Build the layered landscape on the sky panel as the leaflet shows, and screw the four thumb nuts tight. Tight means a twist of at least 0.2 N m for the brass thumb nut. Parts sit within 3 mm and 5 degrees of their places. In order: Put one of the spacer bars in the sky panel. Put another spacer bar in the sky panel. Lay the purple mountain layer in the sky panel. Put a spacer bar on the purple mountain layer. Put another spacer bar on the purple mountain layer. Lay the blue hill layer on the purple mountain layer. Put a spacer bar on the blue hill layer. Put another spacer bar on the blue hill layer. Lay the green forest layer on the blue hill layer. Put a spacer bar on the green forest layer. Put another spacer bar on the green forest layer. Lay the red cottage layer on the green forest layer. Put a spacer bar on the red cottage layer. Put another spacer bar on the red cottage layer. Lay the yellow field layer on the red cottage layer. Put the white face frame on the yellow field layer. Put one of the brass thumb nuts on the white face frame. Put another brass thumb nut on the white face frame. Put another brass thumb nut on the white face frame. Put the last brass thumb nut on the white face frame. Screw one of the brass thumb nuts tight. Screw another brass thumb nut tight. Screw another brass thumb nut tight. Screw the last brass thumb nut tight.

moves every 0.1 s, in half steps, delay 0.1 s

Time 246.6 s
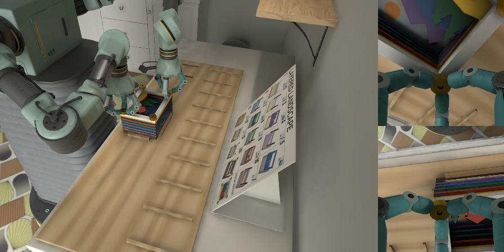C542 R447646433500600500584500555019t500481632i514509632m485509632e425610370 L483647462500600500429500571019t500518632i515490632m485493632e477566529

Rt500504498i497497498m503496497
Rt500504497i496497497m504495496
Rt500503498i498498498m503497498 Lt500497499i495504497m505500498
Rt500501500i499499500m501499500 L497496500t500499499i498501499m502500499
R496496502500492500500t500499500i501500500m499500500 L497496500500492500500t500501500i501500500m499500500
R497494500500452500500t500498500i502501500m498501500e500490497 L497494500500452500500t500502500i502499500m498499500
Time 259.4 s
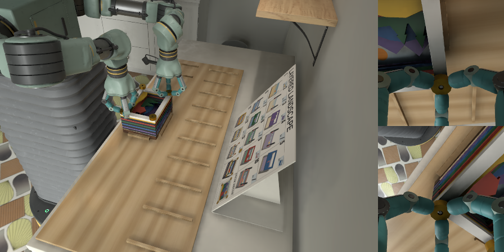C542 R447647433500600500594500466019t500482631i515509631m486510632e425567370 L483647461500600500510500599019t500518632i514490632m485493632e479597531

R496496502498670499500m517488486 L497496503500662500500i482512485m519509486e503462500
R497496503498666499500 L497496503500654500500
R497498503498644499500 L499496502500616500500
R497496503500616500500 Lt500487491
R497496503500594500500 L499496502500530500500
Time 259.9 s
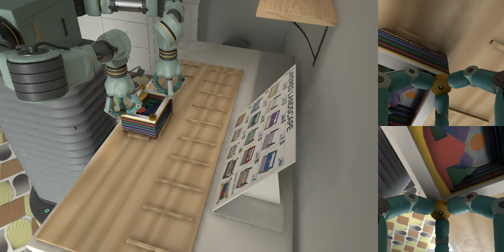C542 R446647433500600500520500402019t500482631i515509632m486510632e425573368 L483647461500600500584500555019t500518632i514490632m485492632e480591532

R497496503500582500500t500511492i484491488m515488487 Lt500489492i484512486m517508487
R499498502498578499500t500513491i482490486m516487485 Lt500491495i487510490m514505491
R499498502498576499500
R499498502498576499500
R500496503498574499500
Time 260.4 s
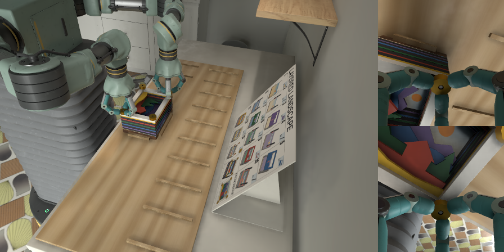C542 R446647433500600500469500405019t500482631i515508632m487510632e425577367 L483647461500600500586500551019t500518632i514490632m485492632e480590532

R500496503500562500500
R500496503500548500500
R499496502500536500500
R499498502500530500500i481492486m514485486
R499498502500526500500 L497496503
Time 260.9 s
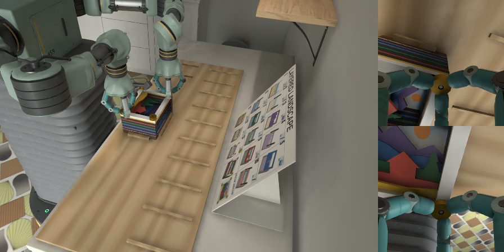C542 R446647433500600500440500420019t500482632i516507632m488511632e425579367 L483647461500600500586500551019t500518632i514490632m485492632e480590532

R499498502500526500500
R499496502498526499500
R499496502498526499500i480493486m513483486
R499496502500526500500 Lt500491493i486511488m515505490
R500496500500526500500 Lt500489493i484512487m517506489
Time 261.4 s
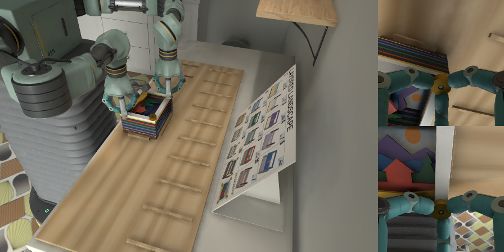C542 R446647433501600500428500431019t500482632i516507632m488511632e425580367 L483647461500600500586500551019t500518632i514490632m485492632e480590532

R500496500500526500500 Lt500488492i483513485m519507487
R499498502500494500500 L499498502
hold
Ri480494486m512482486
hold
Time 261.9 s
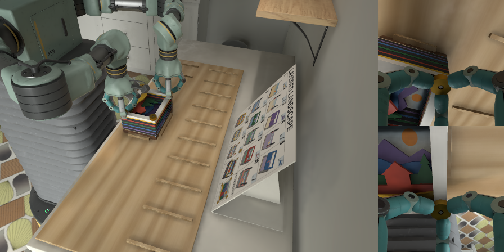C542 R446647433500600501427501432019t500482632i515508632m487510632e425581366 L483647461500600500586500551019t500518632i514490632m485492632e480590532

hold
L499498502500550500500t500491494i487511489m514504492
R497498503 L499498502500600500500
R497498503498500499500 L499498502500642500500
L499498502500660500500m514503492
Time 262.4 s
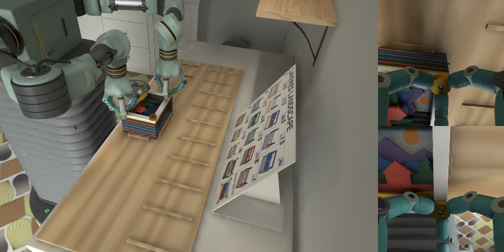C542 R446647433500600501428501431019t500482632i515508632m486510632e425580366 L483647461500600500599500516019t500518632i515490632m485492632e480588532

Rt500514490i480495487m513482486 L499498502500668500500i486511488m515504491
L499496502500666500500
L499496502500644500500t500489493i484512486m517505489
L499496502498618499500t500488492i482513484m519506488
L499496502498596499500t500487491i482514483m520506486
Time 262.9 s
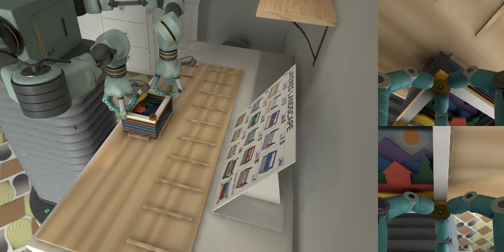C542 R446647433501600500428501431019t500482632i515508632m486510632e425580366 L483647461500600500566500425019t500517632i514490632m485492632e479581531

L499496502498584499500
L499496502500580500500
R497498503 L499496502501578498500
L499496502501578498500
L499496502500576500500
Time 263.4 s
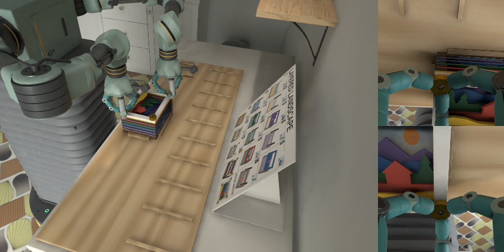C542 R446647433501600500428501431019t500482632i515508632m486510632e425580366 L483647461500600500519500402019t500517632i514489632m484493632e479577531

L499496502500564500500
L499496502500550500500i483516483m522503486
L499496502498538499500
Rt500514489i481496487m513481485 L499496502498530499500i484518483m523501486
L499496502498528499500
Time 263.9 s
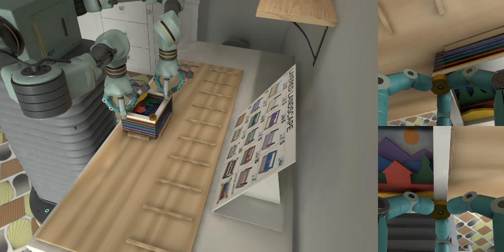C542 R446647433501600500428501431019t500482632i515508632m486510632e425580366 L483647461500600500486500401019t500517631i513487632m483495632e479575531

R499498502500500500500 L499498502500498500500
Li485519483m524500486
hold
hold
Li484520482m523500486
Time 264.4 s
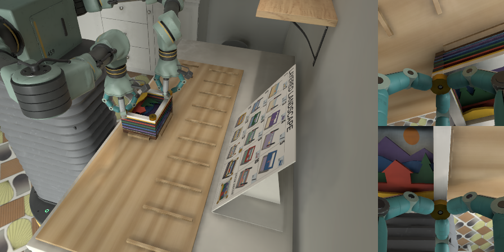C542 R446647433501600500428501430019t500482632i515508632m486510632e425580366 L483647461500600500486500401019t500517631i513488632m484494632e479575530

Rt500513491i484496490m511483488 Lt500490493i485517485m520500488
Rt500506497i493498497m506494496 Lt500496497i493507495m508502496
R499500502t500499500i501500500m500500501 L499500502t500501500i500500501m500501500
Rt500498500i502501500m499501500 Lt500502500i502499500m498499500
Rt500496500i502502500m497501500 Lt500503500i503498500m498498500
Rt500496500i503502500m496501500 Lt500504500i504498500m497497500
hold
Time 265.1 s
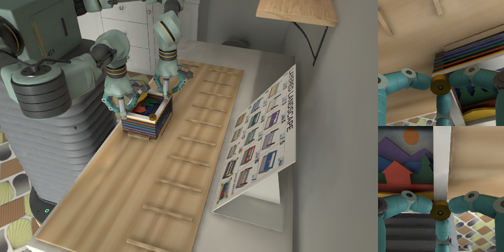C542 R446647433501600500428501431025t500478632i518510632m484511632e425580366 L483647461500600500486500401025t500521632i516486633m482493632e479576530

Ri502501500m497501500 L497486503m497498500
L496470502500496500500m498498500
Ri501501500m498500500 L492452504500474500500i501500499m498498500
Rt500500501 L482442506500444500500i502502499m500498500
L475446508500410500500t500501501i502503500
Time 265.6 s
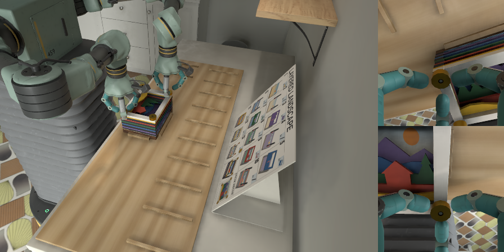C542 R446647433501600500428501431030t500476632i520511632m480512633e425580366 L482642462500600500497500400030t500523632i518485632m479490632e478573531

L468456510500384500500
L466468511500370500500i501501500m500499500
L463478511500364500500
L462486513500360500500
L462490513500360500500
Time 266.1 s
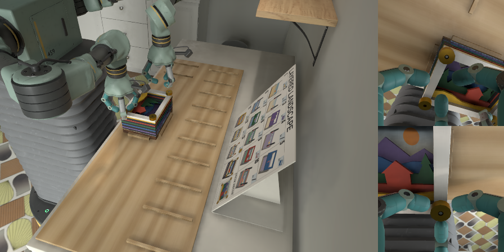C542 R446647433501600500428501431030t500477633i520511632m480512633e425580366 L476636463500600500570500429031t500524633i520488632m479489632e478573534

R499486502 L462494513500358500500
R499472502500496500500 L464496512500360500500i500501500
R506462499500476500500 L464500512500358500500
R514462496500448500500 L464502512500358500500e504544501
R526468493500414500500 L463504511500358500500e504548498
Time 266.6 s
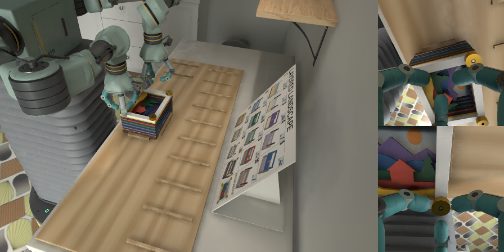C542 R447643432501600500435501424030t500477633i520511632m480512633e424577366 L469636466500600500599500514031t500524633i520488632m479488632e479578535

R533474491500388500500 L463504511500360500500e504552498
R540480489498372499500 L463506511500360500500
R543484488498364499500 L463508511500360500500
R544486487497360500500 L463510511500366500500
R544490487499360502500 L466512511500374500500
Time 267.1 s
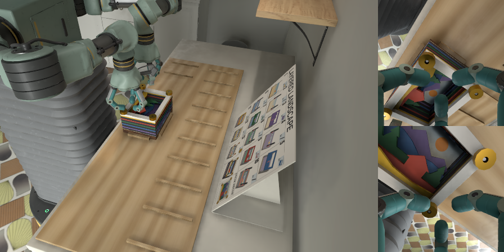C542 R455639430501600500509500400030t500477633i520511632m480512633e424569368 L463637468500600500549500587031t500524633i520489632m479488632e480588535

R544492487499358502500 L470510509500390500500
R546494488500358500500 L475510508499408502500
R544496487500358500500 L482510506499430502500
R544496487500360500500 L486510504500452500500
R543498488500364500500 L492506504500472500500
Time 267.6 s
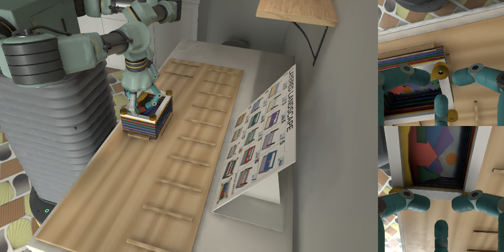C542 R464639428500600500585500448030t500477633i520511632m480512633e425564371 L458640469500600500492500600031t500524633i520489632m479488632e480596534

R539500490500372500500 L493502502500486500500
R533502491500390500500
R528504491498408499500
R521504494498430499500
R514506496498450499500
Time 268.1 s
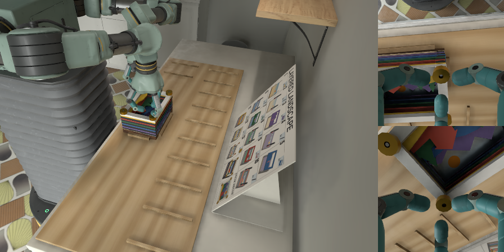C542 R470639426500600500599500516030t500477633i520511632m480512633e426563373 L458640469500600500486500599031t500524633i520489632m479488632e479597534

R507504498500470500500
hold
hold
hold
hold
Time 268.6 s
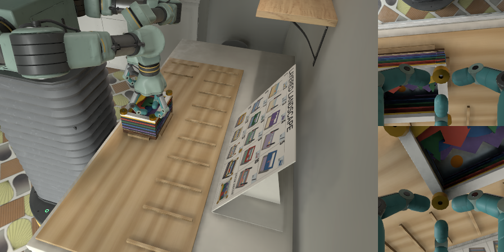C542 R471640425500600500596500529030t500477633i520511632m480512633e427563374 L458640469500600500486500599031t500524633i520489632m479488632e479597534

R499512502500502500500 L499512502
R500526500 L499526502
R498532499 L499532502
R498528499 L499526502
L497514500
L497506500
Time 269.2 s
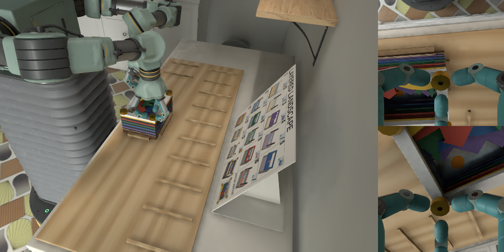C542 R472645425500600500596500528030t500477633i520511632m480512633e428566374 L458645469500600500486500599031t500524633i520489632m479488632e479600534

hold
hold
hold
R499500502t500505500i496498500m504497500 Lt500495500i496502500m504502500
L497500500
Rt500505500i496498500m504497500 Lt500496500i496502500m504502500
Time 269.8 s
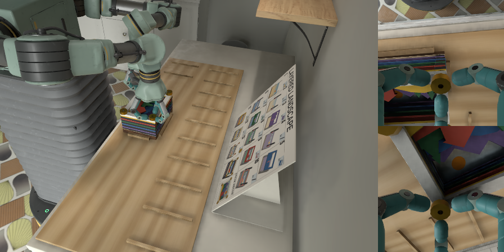C542 R472646425500600500596500528026t500479633i518511632m482511633e428567374 L458646469500600500486500599027t500521633i518489632m481489632e479601534

R497498500500508500500t500501500i496497500m505497500 L497500500500508500500t500496500i496502500m504502500
R497498500500550500500t500498500i496497500m500500499 L499498502500550500500t500501500i496502500m502501500
R499498502500598500500t500500499i499500500m501499499 L499498502501598498500t500500499i498501499m502501499
R497500500500638500500t500504498i497499497m505497497 L499500502501636498500t500497497i496503496m506503496
R497498500498656499500t500506496i494497495m508494495 L499498502500656500500t500495496i493506494m508504494
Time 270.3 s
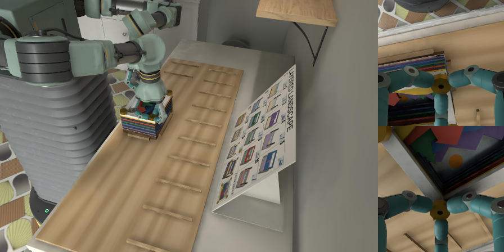C542 R472646425500600500600500501022t500480633i515508633m484510633e428568373 L458646469500600500514500599021t500519632i515490633m484491632e479597535

R499498502498664499500t500507496i491496494m509494494 L499498502500664500500t500495497m508504495
R499498502498668499500 L499496502500668500500i493506495
R497496503500668497500 L499496502500668500500m507504496
R497496503500668497500m508494495 L499496502500668500500
R497496503500668497500 L499496502500668500500
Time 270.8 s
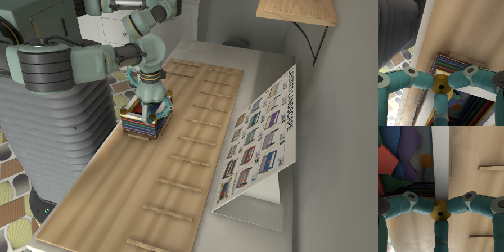C542 R472646425500600499548499412019t500482632i515508632m485509632e428572372 L458646469500600500594500535019t500518631i514490632m485492631e480587535

R497498503501668498500 L499496502500668500500
R497498503501668498500e504536495 L499496502500668500500
R497498503501668498500 L500496500500668500500
R497498503500668500500 L500496500500668500500
R497498503500668500500m507493494 L500498500499668502500
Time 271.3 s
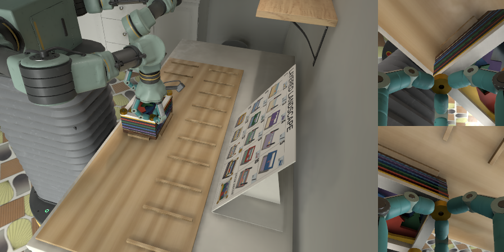C542 R472646425500600500443500418019t500482632i515508632m485510632e428578370 L458646469500600501574500432019t500518631i514490632m485492631e479578535

R497498503498668499500 L500498500499668502500
R497498503498668499500 L500498500500670500500
R499498504498668499500e504544501 L500496500500670500500
R499498504501668498500 L498496499500670500500
R499498504501670498500t500505498i490497494m507493495 L498498499500668500500
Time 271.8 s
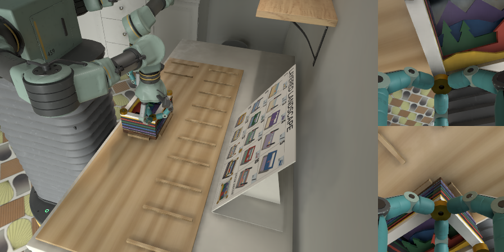C542 R472646425500600499401500514019t500482632i515508632m485509632e428585370 L458646469500600500472500404019t500518631i514490632m485492631e478570534

R499498504500670497500 L497498500500668500500
R499498504498668499500 L497498500500668500500
R499498504500668500500 L497498500500668500500
R497498503500668500500 L497498500500668500500
R499498502500668500500 L497498500500668500500
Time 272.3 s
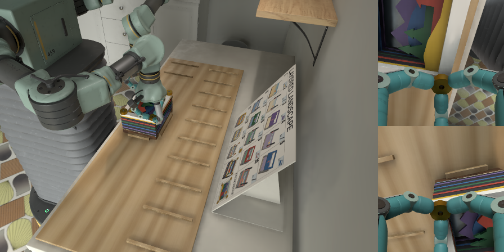C542 R472646425500600500468500595019t500482632i515508632m485508632e428593370 L458646469501600500402501482019t500518631i514490632m485492631e476564533

R499498502498668499500 L497498500500668500500
R499498502498668499500 L496498502500668500500
R499498502500668497500 L497498503500668500500
R499498502501660498500e503552515 L497498503500662500500
R499498502501620498500 L497498503503620500500
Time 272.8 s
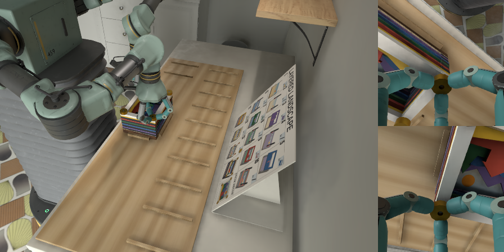C542 R472646425500600499570500571019t500482632i515508632m485508632e429601372 L458646469500600499439501580019t500518631i514490632m485492631e475559531

R499498502500572500500 L497498503501572498500
hold
Rt500503498i493499496m504495497
hold
hold
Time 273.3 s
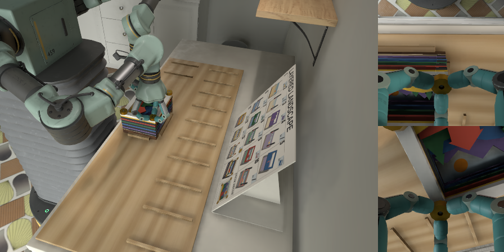C542 R472646425500600499593500536019t500481632i514508632m484508632e429604373 L458646469500600500477500597019t500518631i514490632m485492631e474558531

R497496500t500503499i495499497m504496498 L497496503t500496498i495505496m505502497
R497496500500492500500t500501499i498499499m502499499 L497496503500492500500t500499499i498502499m502501499
R497494500500450500500t500499500i501500500m500501500 L497496503500450500500t500501500i501500500m499500500
R499496502500402500500t500498500i502501500m498501500 L499496502500402500500t500502500i502499500m498499500
R499496502500364500500t500497500i503501500m497501500 L499496502500362500500t500503500i503498500m497499500
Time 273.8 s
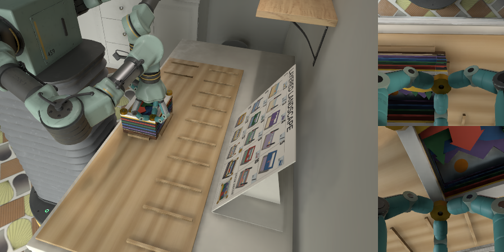C542 R472646425500600499589500546022t500480632i515509632m483509633e429602372 L458646469500600500467500594022t500519632i515490632m484490632e475558531

R497496503502344501500t500496500i503502500m497502500 L499496502500342500500t500503500
R497496500502336501500t500498500i503502500 L499498502500336500500i502499500m498499500
R497498500502334501500t500499500 L499498502500334500500i502500500m498499500
R497498500500332500500i502501500m499501500 L497498500498332499500t500501501
R497498500500332500500 L497498500498332499500t500501501i502500501
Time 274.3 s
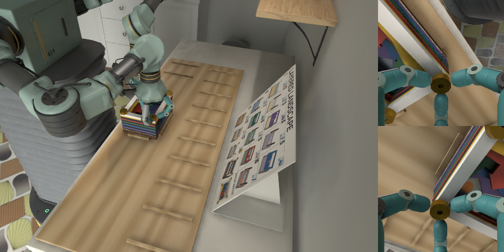C542 R472646425500600500507500600030t500477632i519511632m480511633e428593370 L458646469500600500402500521028t500522632i519488632m481489632e476563532

R499496502500332500500 L497498500498332499500m499499501
R497496500499332502500 L499498502500332500500i501500500
R499496502500332500500 L499498502500332500500
R499496502500332500500 L499498502500332500500
R499498502500332500500e500468503 L497498500498332499500
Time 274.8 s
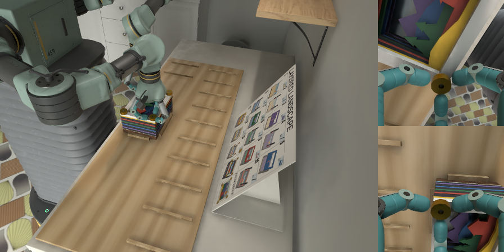C542 R472646425500600500414501551031t500477632i520512632m479511633e428585370 L458646469500600500437500422031t500523633i520488632m480488633e478569534

R497498500500332500500 L497498500498332499500
R497498500499332502500 L497498500498330499500
R497496500499332502500 L499498502500330500500
R497496500499332502500 L499498502500332500500
R499496502502332501500 L499498502500332500500
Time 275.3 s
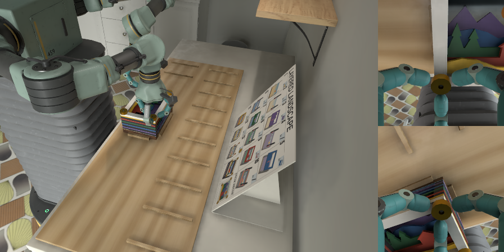C542 R472646425500600499416500446031t500477632i520512632m479511633e428578371 L458646469500600500542500409031t500523633i520488632m480488633e479577535

R497498500502332501500 L497498500500332500500
R497498500502332501500 L497498500500332500500
R497498500500332500500 L497498500500332500500
R499496502500332500500 L497498500500332500500
R499496502500332500500 L497498500500332500500
